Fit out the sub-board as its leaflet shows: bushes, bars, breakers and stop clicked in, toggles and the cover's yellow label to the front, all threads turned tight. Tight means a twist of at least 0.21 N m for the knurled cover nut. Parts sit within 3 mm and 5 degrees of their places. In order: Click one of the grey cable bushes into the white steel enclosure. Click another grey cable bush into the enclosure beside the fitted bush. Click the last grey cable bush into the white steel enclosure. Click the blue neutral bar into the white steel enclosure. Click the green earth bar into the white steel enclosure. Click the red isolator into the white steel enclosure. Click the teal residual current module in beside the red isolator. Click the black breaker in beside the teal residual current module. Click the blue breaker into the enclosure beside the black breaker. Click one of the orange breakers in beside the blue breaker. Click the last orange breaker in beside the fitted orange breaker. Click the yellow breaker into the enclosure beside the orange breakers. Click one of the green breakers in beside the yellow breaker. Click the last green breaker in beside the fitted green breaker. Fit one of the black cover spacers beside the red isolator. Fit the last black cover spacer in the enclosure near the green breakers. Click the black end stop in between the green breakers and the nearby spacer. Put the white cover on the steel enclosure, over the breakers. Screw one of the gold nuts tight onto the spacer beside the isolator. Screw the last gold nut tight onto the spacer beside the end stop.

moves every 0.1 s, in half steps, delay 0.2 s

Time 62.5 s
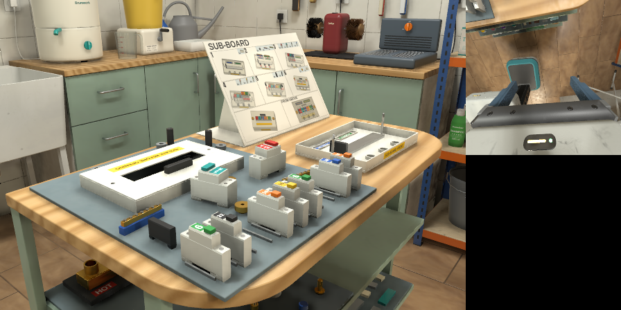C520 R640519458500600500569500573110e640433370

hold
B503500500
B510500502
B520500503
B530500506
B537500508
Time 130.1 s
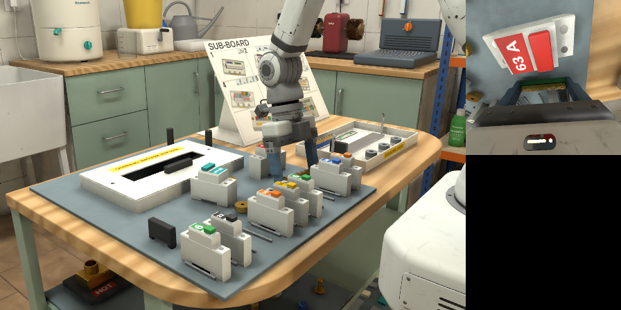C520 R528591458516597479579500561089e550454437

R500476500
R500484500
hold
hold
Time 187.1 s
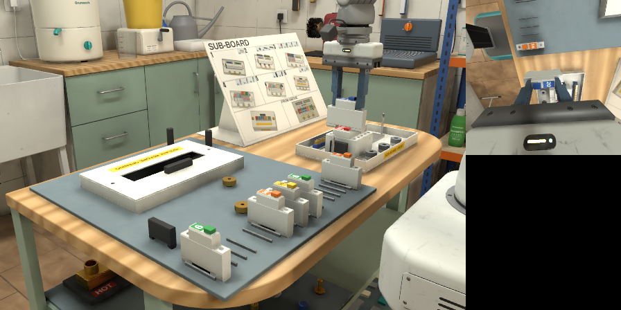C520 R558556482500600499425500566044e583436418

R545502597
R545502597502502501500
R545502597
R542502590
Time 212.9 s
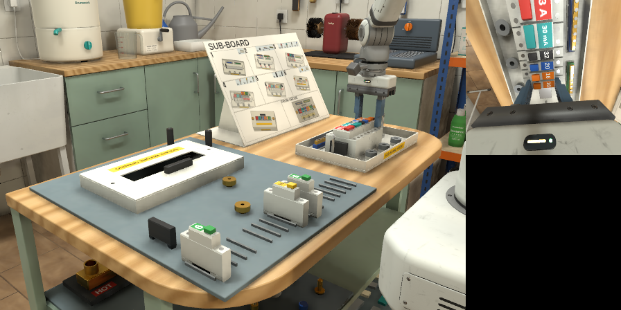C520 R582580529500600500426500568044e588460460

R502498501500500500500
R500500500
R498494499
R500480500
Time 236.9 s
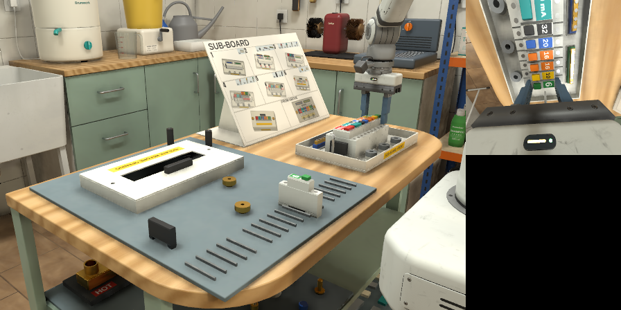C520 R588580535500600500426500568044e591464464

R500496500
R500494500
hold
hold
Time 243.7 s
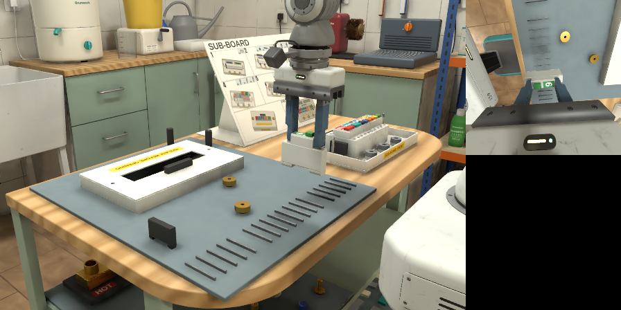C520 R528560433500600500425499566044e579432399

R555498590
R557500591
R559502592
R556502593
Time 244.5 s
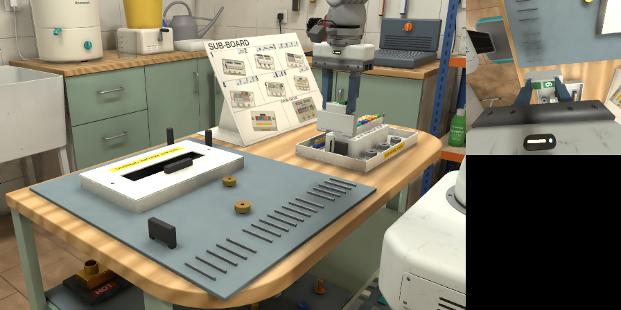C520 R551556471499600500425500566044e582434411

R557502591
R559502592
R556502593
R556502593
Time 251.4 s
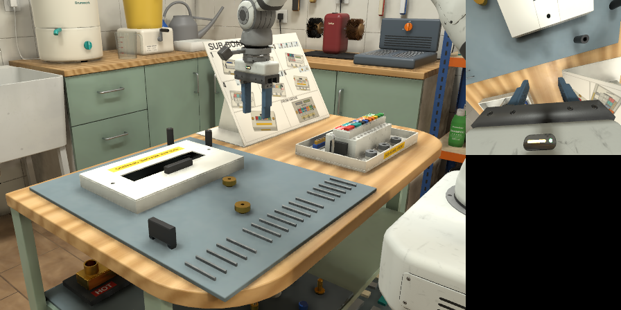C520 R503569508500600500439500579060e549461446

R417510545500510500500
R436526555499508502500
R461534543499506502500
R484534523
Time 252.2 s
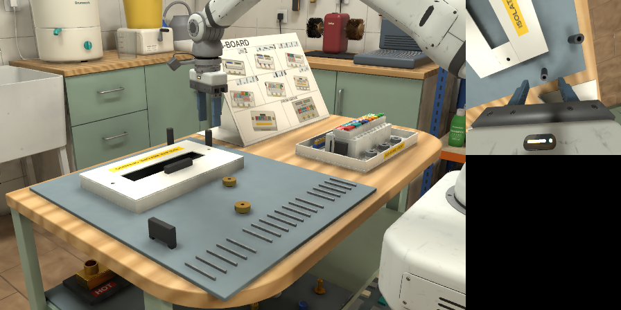C520 R479576517500600499446501584060e536481455

hold
hold
R497510501500500500474
R496522500
R496534500
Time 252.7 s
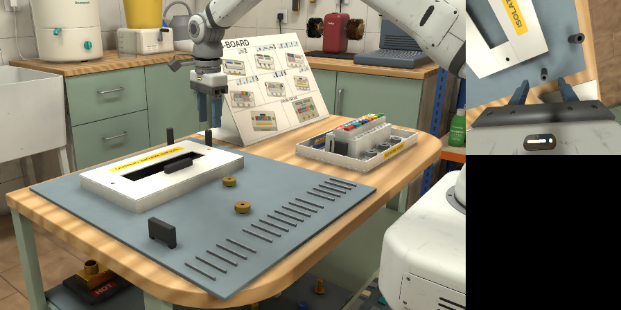C520 R479576517500600500446500584060e536481454

R497538501
R498534499
R500524500
R500512500
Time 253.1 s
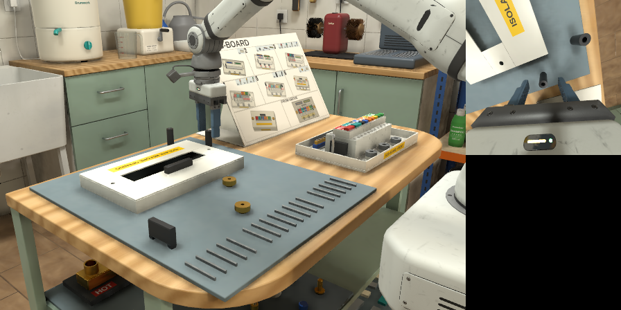C520 R478584518500600500446500584060e534484456

hold
hold
hold
R500498500500500500466
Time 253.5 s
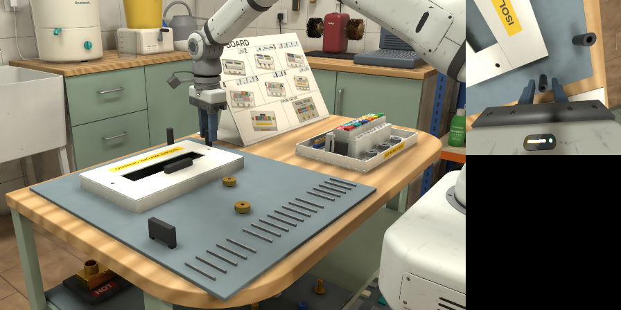C520 R478586518500600500446500584034e534486456

hold
hold
hold
hold
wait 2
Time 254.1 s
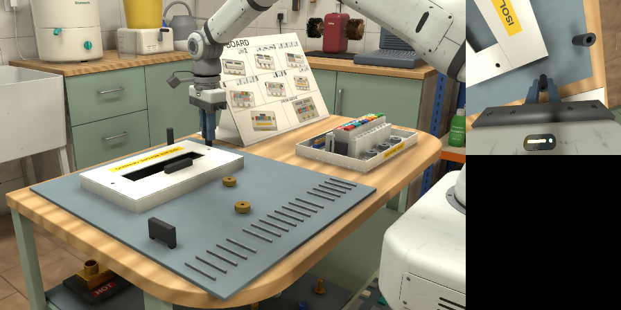C520 R478586518500600500446500584016e534486456

hold
R501494498
R501482498
R500462500
R500440500
R504424500
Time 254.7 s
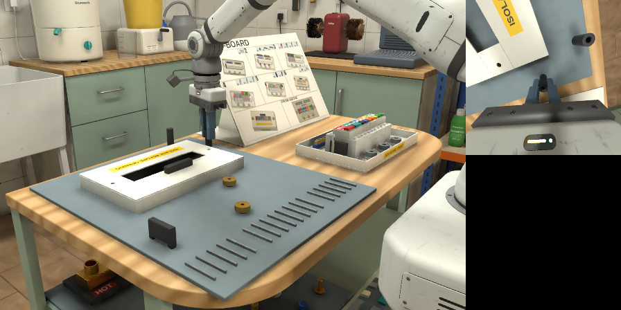C520 R478583517500600500446500584016e535484456

R513416497
R533426492500498500500
R561446481500494500500
R584468475500490500500
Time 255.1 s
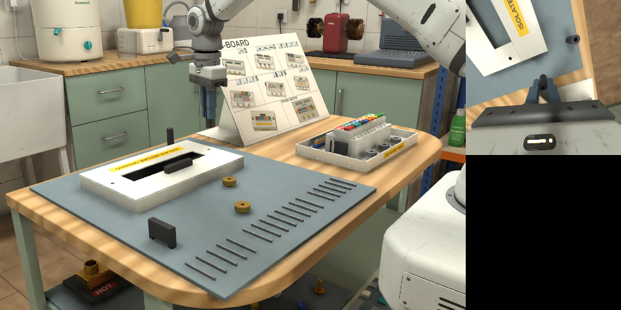C520 R479569517500600500446500584016e537478453

R595486472500490500500
R599496472498490499500
R600498470498490499500
R600498470500490500500
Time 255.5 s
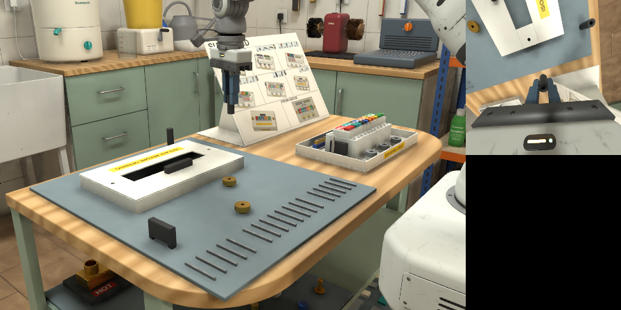C520 R496562513499600501441499581016e548463447

R600498470500490500500
R599500472501490498500
R599500472499490497500
R600498470498490499500
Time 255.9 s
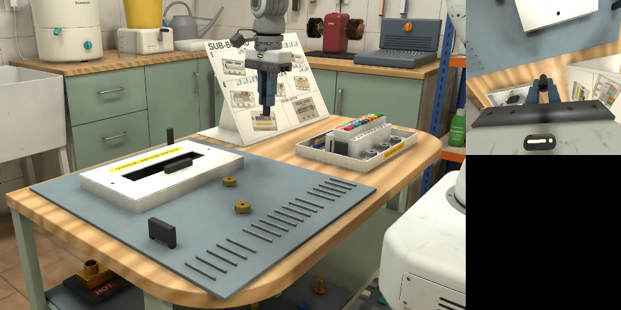C520 R517562506499600500435499576016e560452442

R602498471500490500500
R597500472500490500500
R584504475500490500500
R563510482
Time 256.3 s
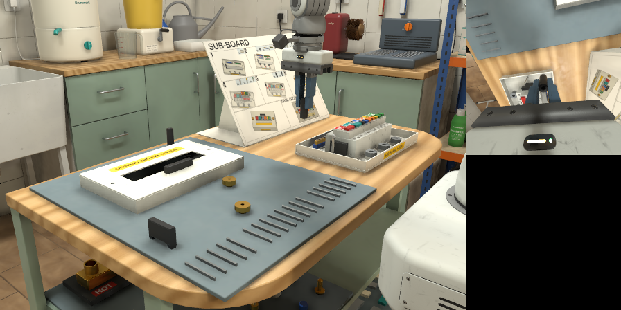C520 R542562500499600501429499570016e574444434

R534518490499496497500
R511518496
R500510500
hold
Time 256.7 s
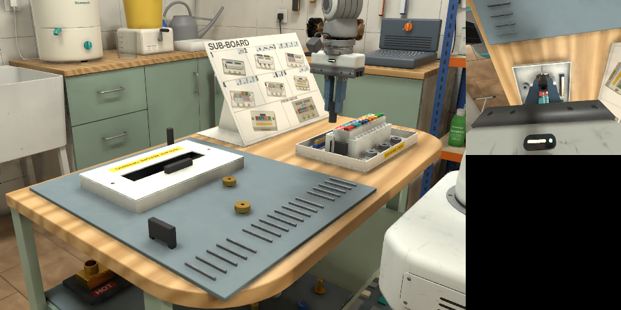C520 R553565496499600500426499567016e577443434

hold
hold
R500500500
hold
hold
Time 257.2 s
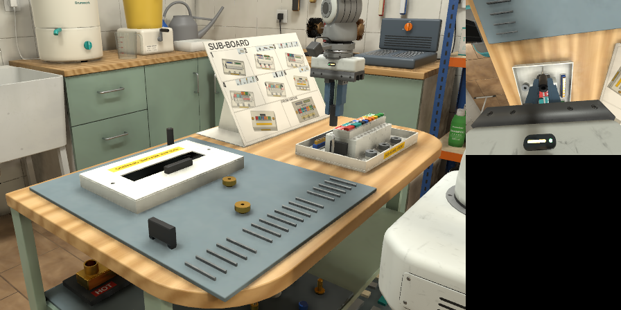C520 R553565496500600500426500567016e577443434

hold
R503506499
R504516500502500501500
R504520500
R503520499
R500520500
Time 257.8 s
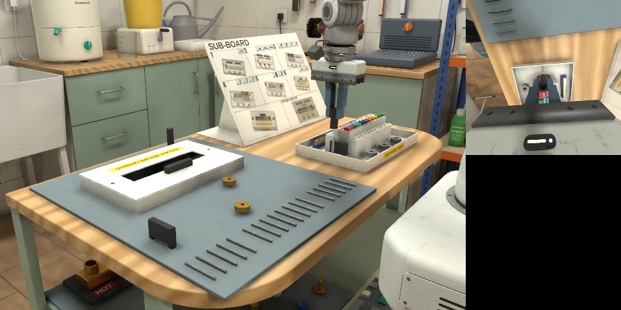C520 R554568496499600501426499567016e577444435

R500522500
R500524500
R500528500
R500540500
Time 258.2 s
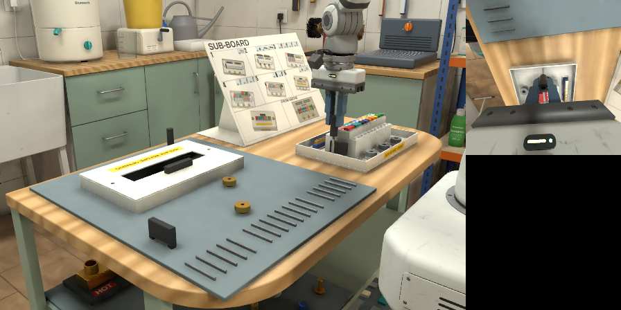C520 R554573496499600501426499567016e576445438

R500548500
R500546500
R501538498
R501528498
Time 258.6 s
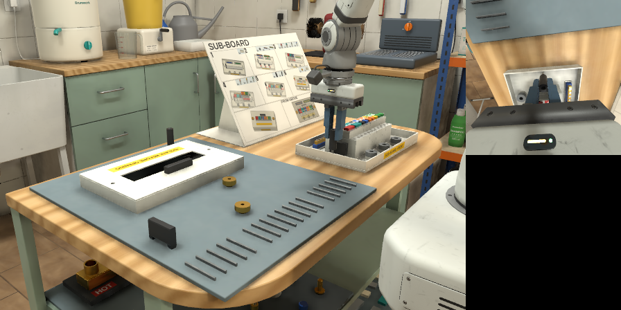C520 R554582497500600501426499567016e573450444

R500518500
R500508500
R500502500
hold
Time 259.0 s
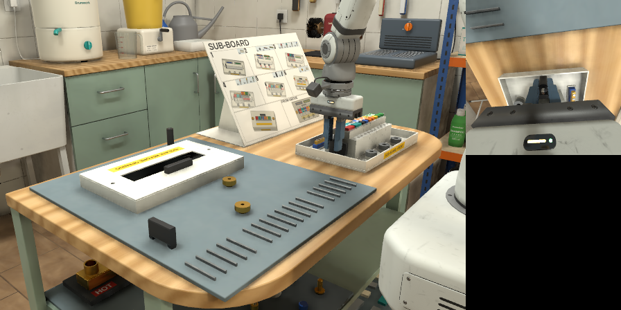C520 R554586496499600501426499567016e572452447

hold
R500502500500500500518
hold
hold
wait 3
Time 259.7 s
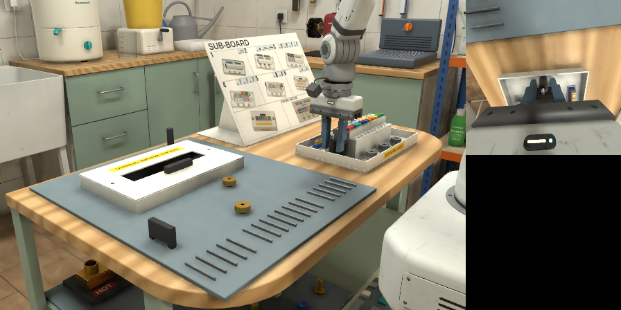C520 R554587496500600501426499567032e572452447

R500492500
R500480500
R498458499500502500500
R495434502
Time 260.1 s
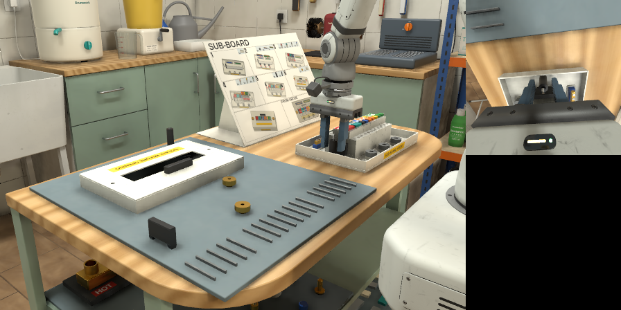C520 R554585496499600501426499567034e573451446

R477426506502510501500
R448434514501524503500
R418456521501536503500
R399482528501544503500
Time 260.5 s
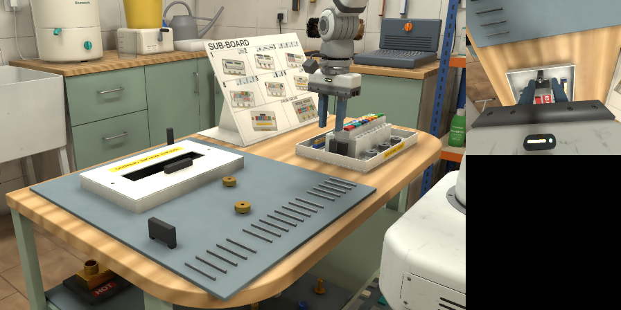C520 R550572497499600502430498571034e574446439

R392498528501548503500
R391500530500550504500
R391500530500550504500
R391500530500550504500
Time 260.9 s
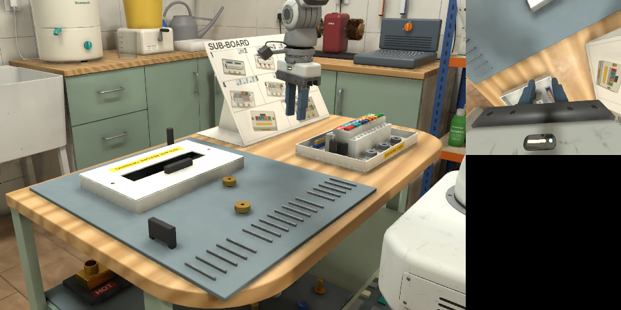C520 R528568503498600503457497590034e566449440

R389502529502550505500
R392500528502550505500
R392500528500548504500
R392500528500548504500
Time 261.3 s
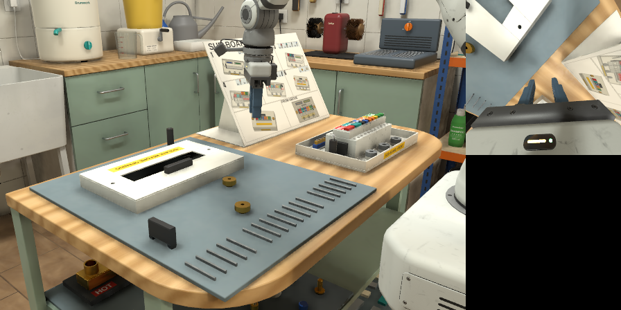C520 R505568509496600504493496600034e554457445

R392502528502550505500
R392500528501550507500
R392500528499550506500
R391500530499550506500
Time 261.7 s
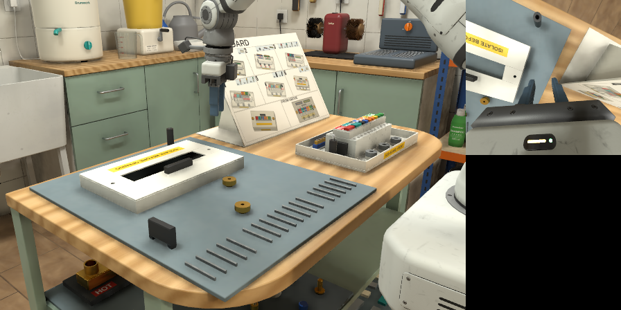C520 R481568515495600506529496595034e542469449

R399510528499544506500
R415524522499538506500
R443534516500528504500
R471534508
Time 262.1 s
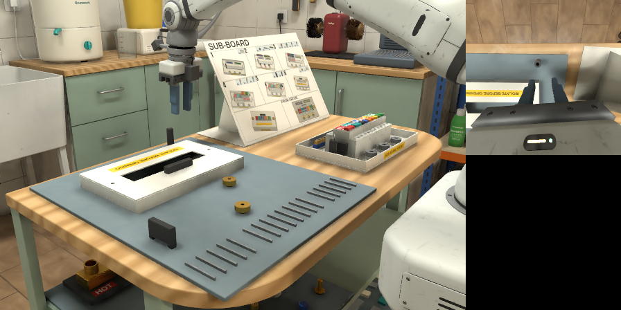C520 R457570521493600506563500578034e527494455

R492524503
hold
hold
hold
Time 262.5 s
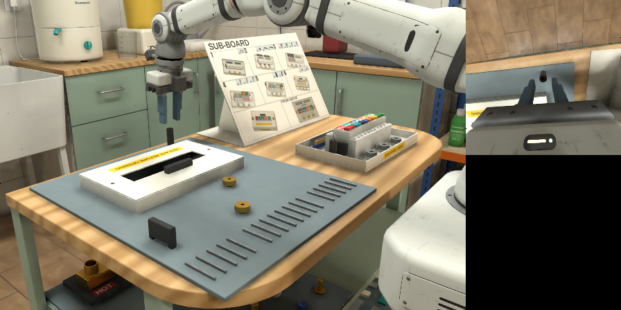C520 R453576522492599507567500574034e524502456

hold
hold
R498510499
R498522499502502501500
R497536501
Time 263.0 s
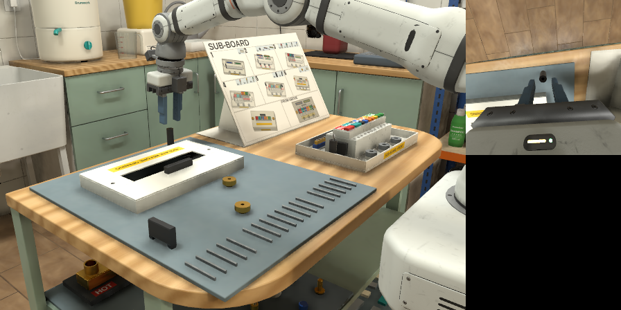C520 R453576522492599507567500574034e524502456

R499538502
R500534500
R501524498
R501512498
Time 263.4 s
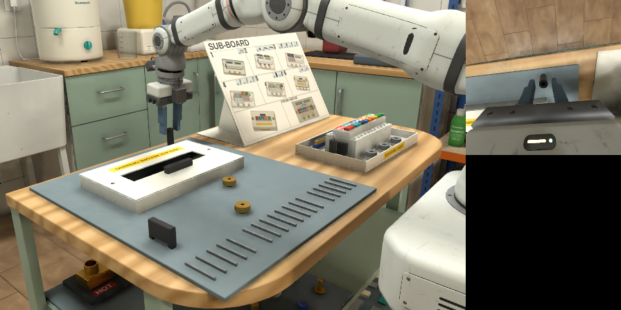C520 R453584522492599508568500574034e523505456

R500504500
hold
hold
hold
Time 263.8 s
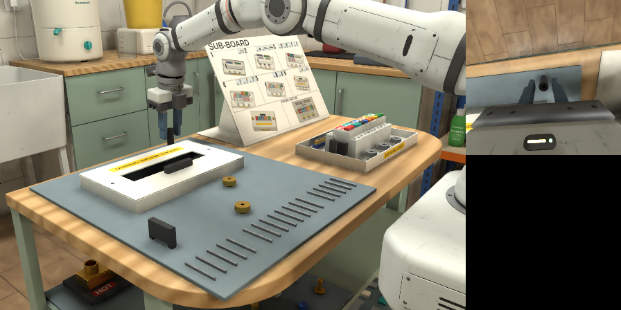C520 R453586522492599508568500574034e523506456

R500498500500500500466
hold
hold
hold
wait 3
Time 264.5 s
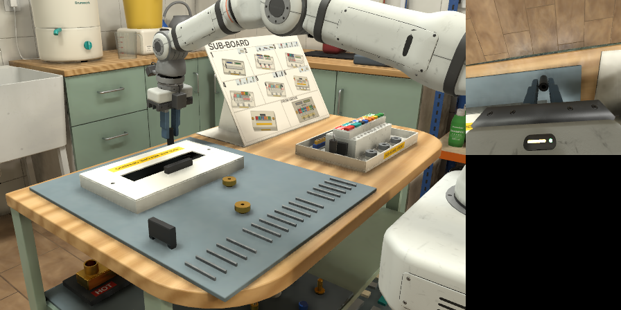C520 R453586522492599508568500574016e523506456

hold
R500492500
R500480500
R502456501
R503432499
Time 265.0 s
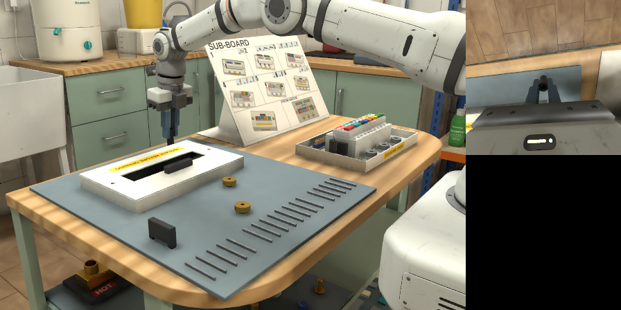C520 R453585522492599508568500574016e523505456

R508416497500502500500
R521412495498506499500
R548428493498514499500
R580454489498522499500
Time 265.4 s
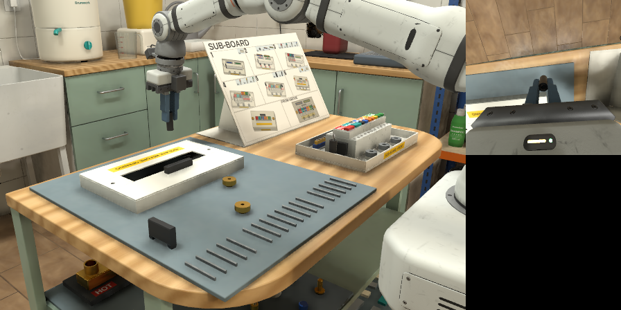C520 R453572522492599508568500573016e525499455

R603478482498528499500
R612490482498532499500
R613496485496534498500
R614498492496534498500
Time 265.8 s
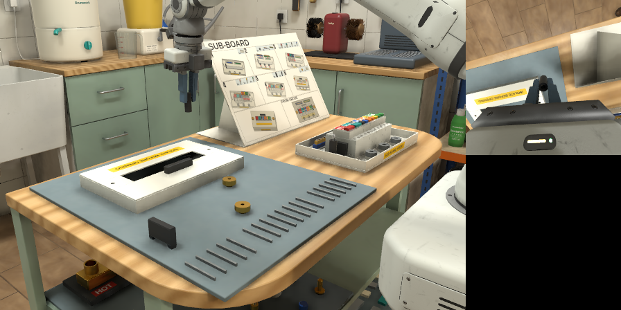C520 R469562520493599508578500562016e535479451

R614500501498534499500
R613500507499534497500
R614498515499534497500
R612498523498534499500
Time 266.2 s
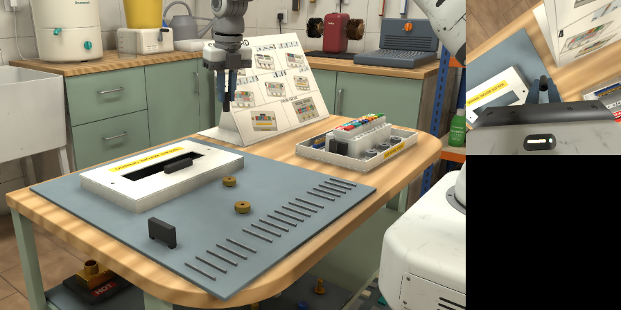C520 R496561519496600508593501538016e551462448

R612500527498534499500
R611500529501536498500
R609500528501536498500
R609498528501534498500
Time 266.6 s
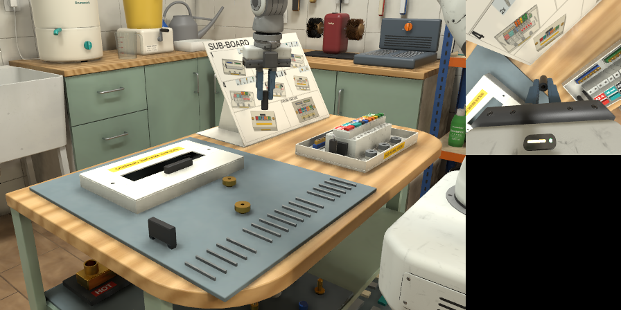C520 R520562524498600507599501513016e562457449

R611498529501534498500
R611500529501534498500
R611498529501534498500
R610500531501536498500
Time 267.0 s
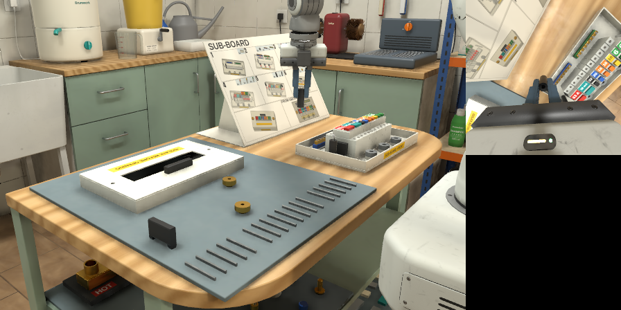C520 R544561530501600508599500486016e572455452

R610500531501536498500
R611500529501534498500
R611498529503534499500
R609500528503534499500
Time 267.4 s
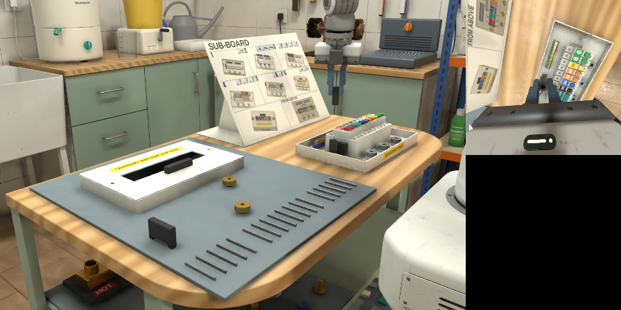C520 R565562536503600508593500464016e580456454

R605502528503534499500
R597504526503532499500
R573512519501524498500
R540520509501512498500
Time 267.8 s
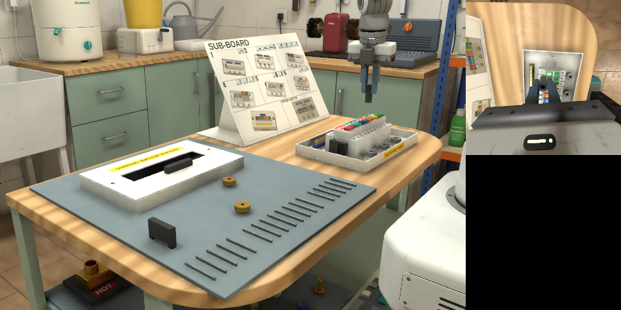C520 R588562542505600508581500442016e590458458

R514522503
hold
hold
hold
